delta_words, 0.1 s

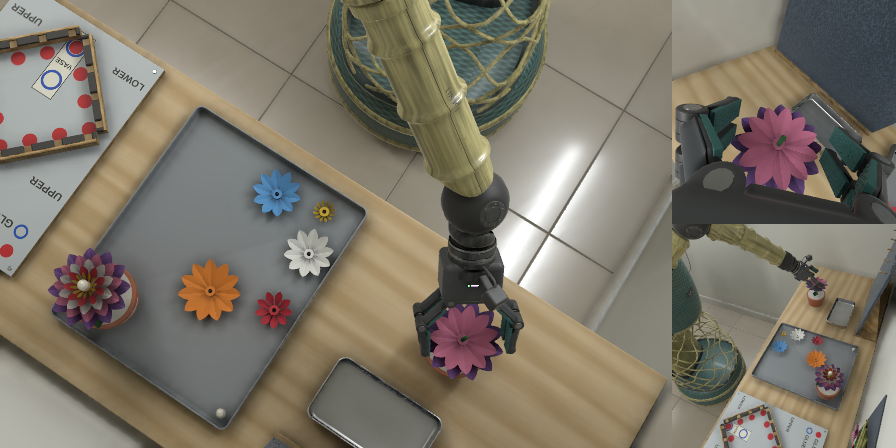R 189 1223 96, 3 68 -73, -100 1 -3, 106. Camera 1382, 0 98 21, 100 0 0

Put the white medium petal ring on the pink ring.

R up 3 away 2
